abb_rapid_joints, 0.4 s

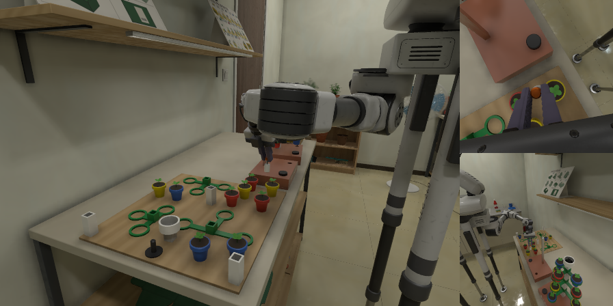R joints -67 95 90 137 70 67 41, 542 -96 145, -13 -40 -91, -96 29 1, 15. Torso joints 638. Base. Camera 329 758 434, 37 -88 -30, -92 -39 1
MoveAbsJ [-67.4,95.5,90.4,136.6,69.6,66.7,41.5], vmax, fine, tool0;
g_MoveTo 15.0;
Set_torso [637.7];
Set_base [0.0,0.0,0.0];

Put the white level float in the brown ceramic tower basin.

MoveAbsJ [-49.9,98.6,92.0,138.2,77.1,58.5,18.7], vmax, fine, tool0;
g_MoveTo 12.4;
Set_base [-0.2,-0.2,0.0];
